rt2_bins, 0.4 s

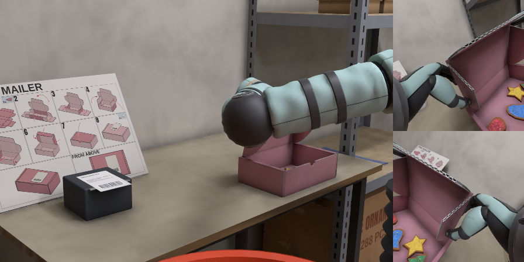R 546 -71 142, 15 47 -87, 92 25 29, 43, tips 10 10 104, 18 66 105, 4 66 105. L 544 132 141, 15 -47 -87, -93 24 -29, 43, tips 11 -11 105, 18 -66 105, 4 -66 105. Base. Camera -323 1104 471, 72 -65 -25, -67 -74 1

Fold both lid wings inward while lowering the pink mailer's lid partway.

0 130 138 127 144 140 110 144 128 130 128 128 125 128 128 126 128 130 118 127 113 141 146 161 127 124 128 128 132 128 128 132 128 128 128 128
